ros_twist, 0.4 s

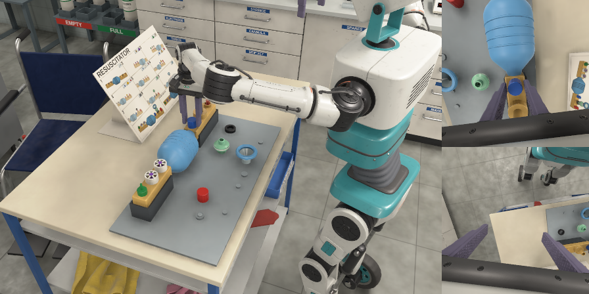R 406 -211 403, 0 0 -100, 0 100 0, 128. L 553 274 116, 0 0 -100, 94 35 0, 40. Base. Camera -293 1119 984, 50 -59 -64, -77 -64 -1

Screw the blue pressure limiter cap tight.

right_twist: {linear: {x: 0.000, y: 0.000, z: 0.000}, angular: {x: 0.00, y: 0.00, z: 0.00}}
right_gripper: {position: 0.128}
left_twist: {linear: {x: -0.001, y: 0.000, z: 0.000}, angular: {x: 0.00, y: 0.00, z: -1.53}}
left_gripper: {position: 0.025}
cmd_vel: {linear: {x: 0.000, y: 0.000}, angular: {z: 0.000}}
